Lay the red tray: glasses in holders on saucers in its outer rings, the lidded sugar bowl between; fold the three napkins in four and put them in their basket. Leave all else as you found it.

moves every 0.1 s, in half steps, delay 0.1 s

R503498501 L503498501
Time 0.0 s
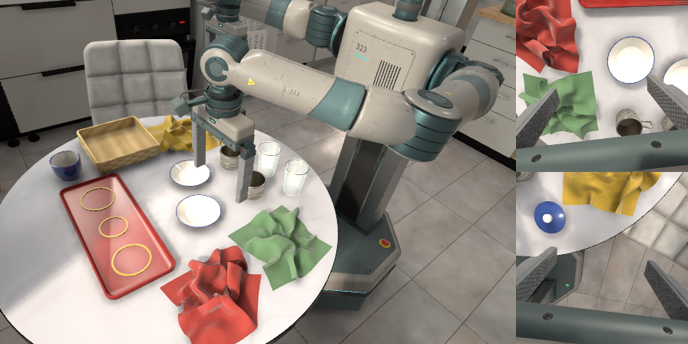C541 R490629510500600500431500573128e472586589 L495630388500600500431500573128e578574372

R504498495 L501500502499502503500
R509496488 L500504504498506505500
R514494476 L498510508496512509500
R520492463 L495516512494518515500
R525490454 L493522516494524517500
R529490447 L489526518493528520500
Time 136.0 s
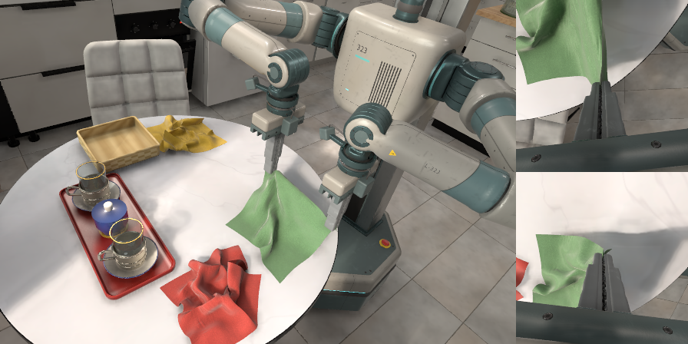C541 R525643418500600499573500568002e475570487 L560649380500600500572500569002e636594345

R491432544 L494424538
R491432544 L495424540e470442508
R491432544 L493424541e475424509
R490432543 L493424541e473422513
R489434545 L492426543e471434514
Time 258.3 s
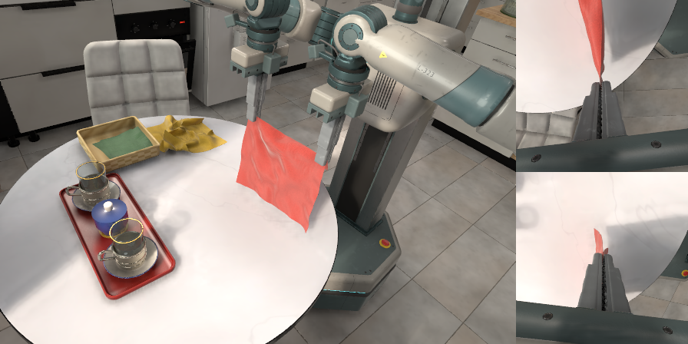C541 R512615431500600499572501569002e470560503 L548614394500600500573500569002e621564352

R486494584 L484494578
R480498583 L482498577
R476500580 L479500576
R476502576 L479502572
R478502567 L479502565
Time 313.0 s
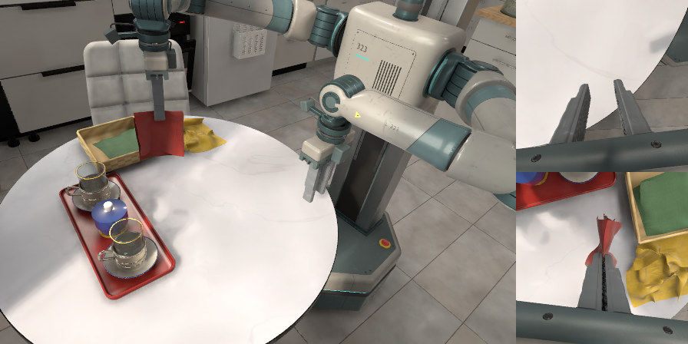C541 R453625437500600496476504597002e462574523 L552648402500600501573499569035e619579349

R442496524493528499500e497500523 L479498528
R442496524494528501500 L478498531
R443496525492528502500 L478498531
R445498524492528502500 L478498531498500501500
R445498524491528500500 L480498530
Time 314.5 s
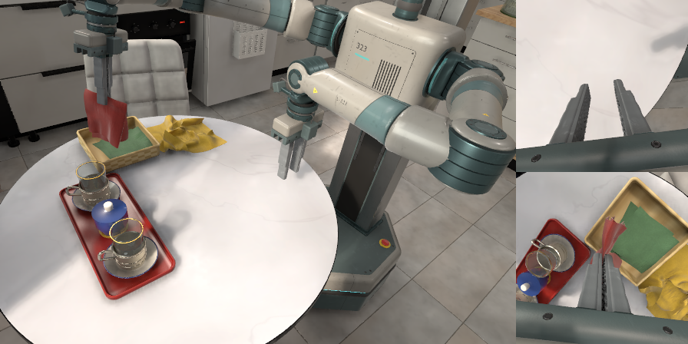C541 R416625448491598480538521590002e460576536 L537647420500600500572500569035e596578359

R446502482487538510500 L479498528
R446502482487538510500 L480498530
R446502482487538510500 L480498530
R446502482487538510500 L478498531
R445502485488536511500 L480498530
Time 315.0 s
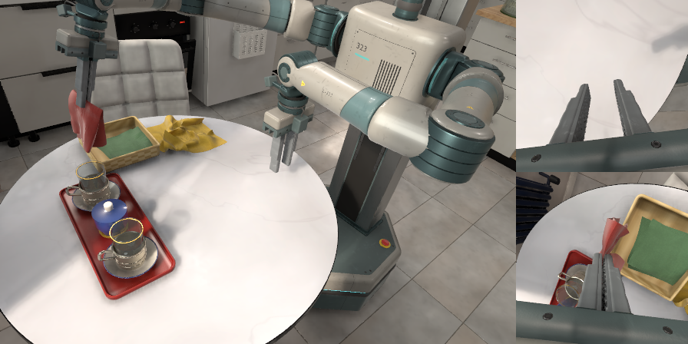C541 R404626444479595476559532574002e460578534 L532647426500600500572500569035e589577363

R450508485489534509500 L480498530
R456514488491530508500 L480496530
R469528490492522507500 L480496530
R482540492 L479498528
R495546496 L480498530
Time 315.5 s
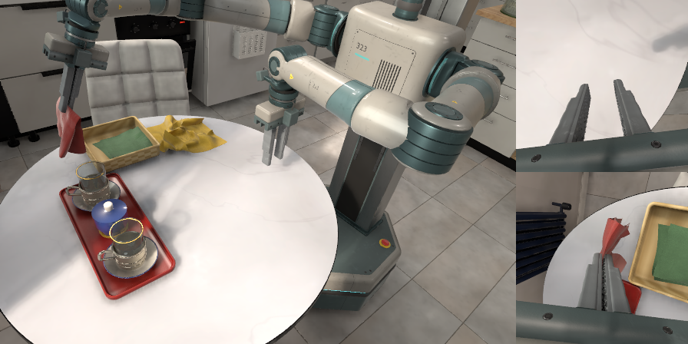C541 R394630441469592475572540557002e460580530 L527647433500600500572500569035e583577368

R506546503 L479498528
R522536515499500503500 L480498530
R535526526e499508547 L480498530
R544516533497500502500e499504560 L480498530
R549512534497500502500e500506562 L480496530
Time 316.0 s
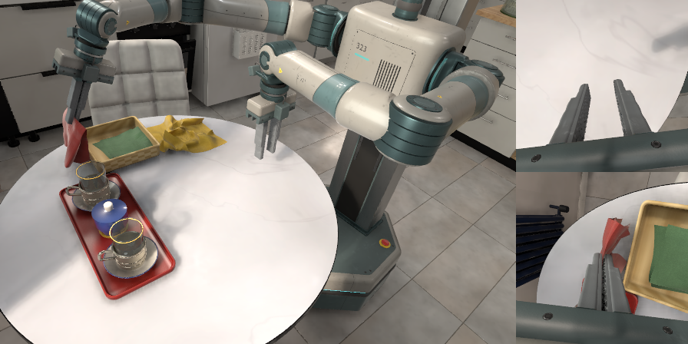C541 R397639443467591474571542556002e459584535 L522647439500600500572500569035e577577373

R549510534 L481498527
R545508530498500501500 L482498524
R537508525498500501500 L488500519
R527504519 L490498515
R519500512
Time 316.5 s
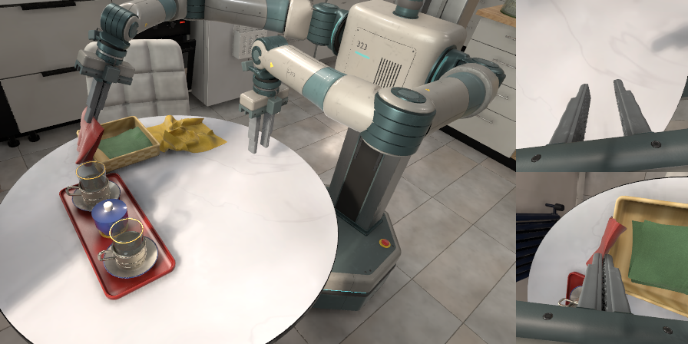C541 R405641450466590473571544555002e460585547 L518647444500600500572500569035e572577378

hold
hold
L503498501
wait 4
R503496498 L504498500
R505496497
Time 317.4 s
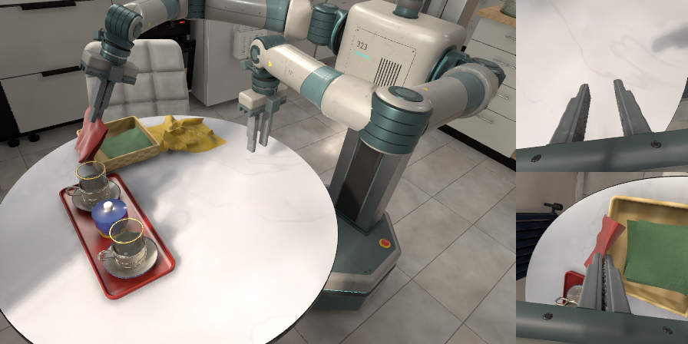C541 R406642451466590472571544555002e460585550 L517647444500600500572500569035e571577379

hold
hold
hold
R506500503e501510502
R511502507499500503500e500512504
R517508513498500504500
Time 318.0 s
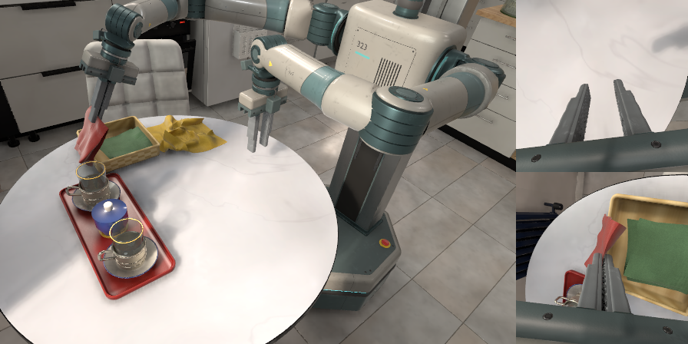C541 R407642451466590472571544555002e460585549 L518647444500600500572500569035e571577378

R522510515498500504500
R528516521496502505500
R530520524497502506500
R533522525497500506500
R532522523497500506500
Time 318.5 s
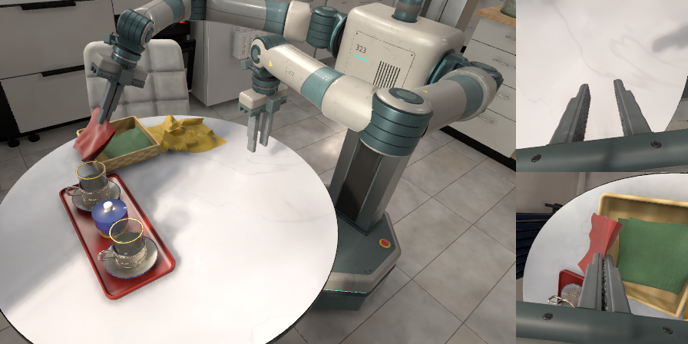C541 R411645455463588471570547554002e461588556 L518647444500600500572500569035e571578379

R533522522497500506500
R532524523496500505500
R532524523496500505500
R530524524496500505500
R531526522496500505500
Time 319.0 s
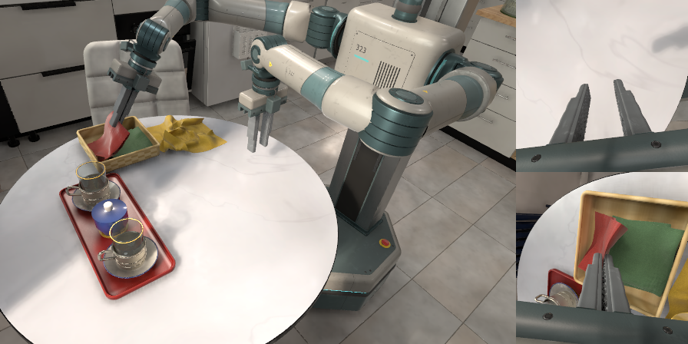C541 R417650460459586468568552553002e462591564 L518647444500600500572500569035e571578379

R531526522497500506500
R529524518497500506500
R526522517496500505500
R522518515496500505500
R518512511
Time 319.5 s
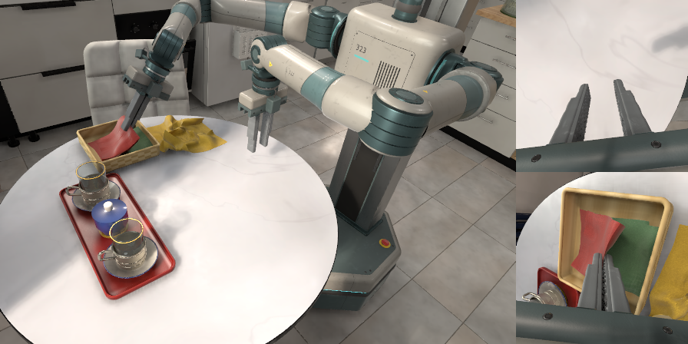C541 R423656464456583466565556551002e464594571 L518647444500600500572500569035e571578379

R511506507
hold
hold
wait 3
R503498501502500499500
R504502500504500495500
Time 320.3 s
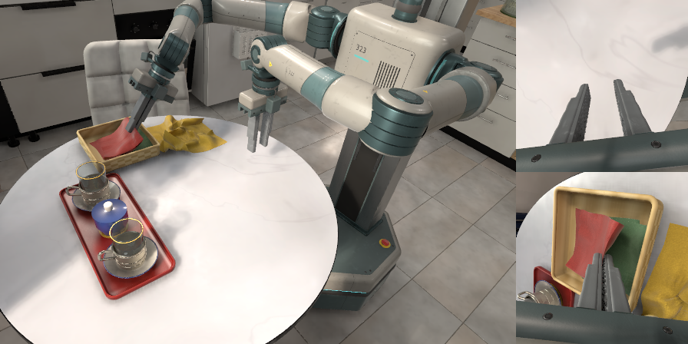C541 R425658466455582465565557551002e465595573 L518647444500600500572500569035e571578379

R507506501507500489500
R508510502512500484500
R507512505516500479500
R507514505518500476500
R509516504518500476500
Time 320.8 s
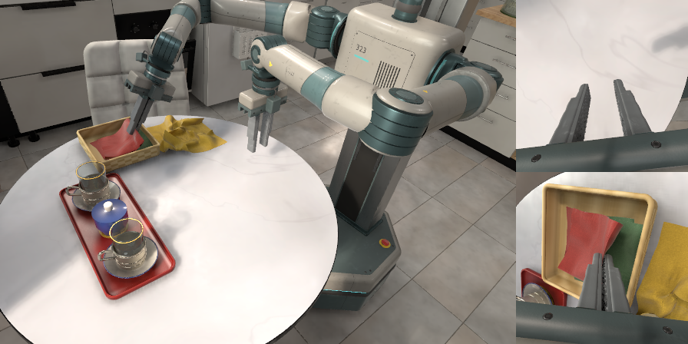C541 R425660466463589472570546554002e464594570 L518647444500600500572500569035e571578379

R508514502518500476500e487490452
R508512502517500477500
R506508503514500480500
R506508503511500487500
hold
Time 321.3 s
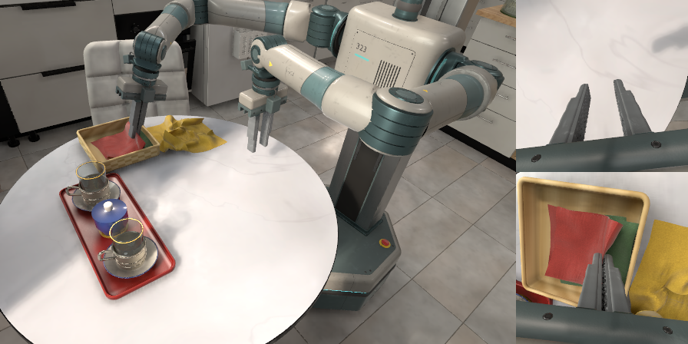C541 R426663467479596483576527559002e462593561 L518647444500600500572500569035e571578379

hold
hold
R502498499500500500511
hold
hold
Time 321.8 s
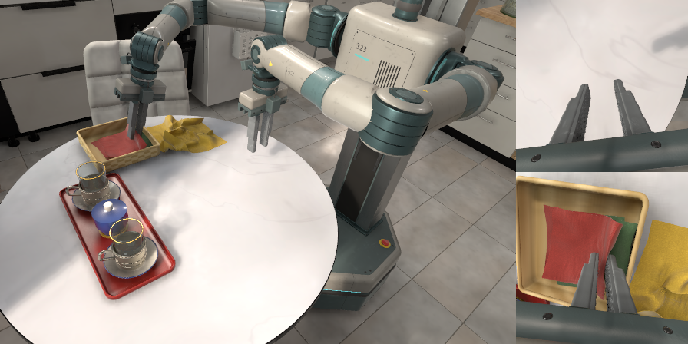C541 R426664467480597485576525560013e461593560 L518647444500600500572500569035e571578379

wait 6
R501498502
hold
hold
hold
R505492502
R506488503
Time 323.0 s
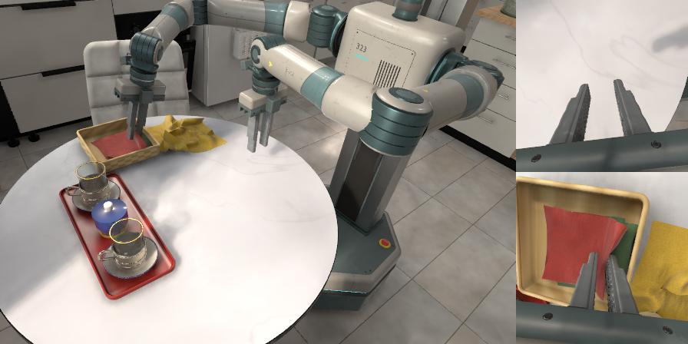C541 R426664467481597485576525560013e461593560 L518647444500600500572500569035e571578379

R509480504
R512474505502500499500
R514468508
R517466509
R517464509
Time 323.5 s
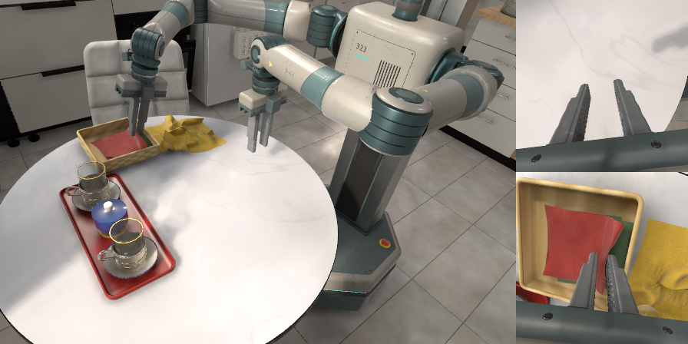C541 R428661468481597485576524560013e461591561 L518647444500600500572500569035e571578379

R515462510502500499500
R515462510502500496500
R512462509504500495500
R513462507504500495500
R513460507506500494500
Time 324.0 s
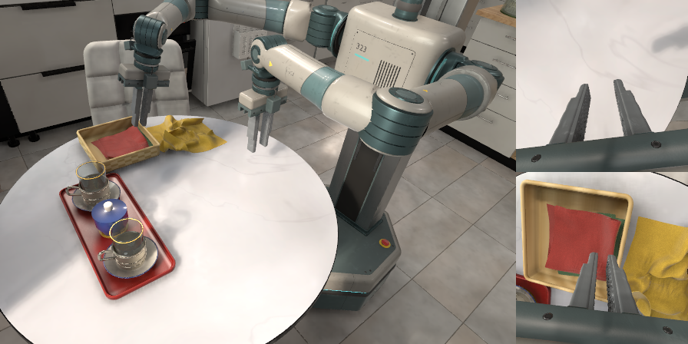C541 R430653470482597486577522560013e462589562 L518647444500600500572500569035e571578379

R513460507505500493500
R511460507505500493500
R510462506503500494500
R510466506504500495500
R509472504504500495500
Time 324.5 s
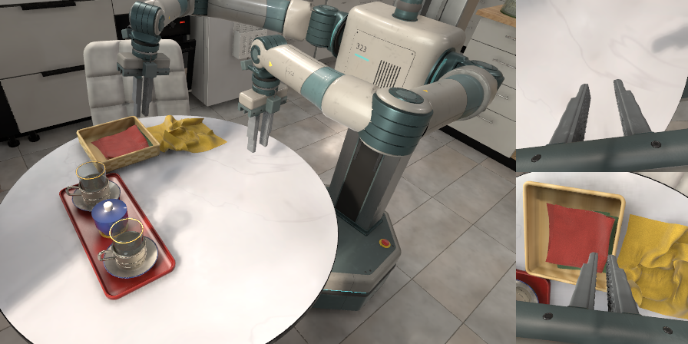C541 R432646471487599490578517561013e462586561 L518647444500600500572500569035e571578379

R508478502
R505486502
hold
hold
hold
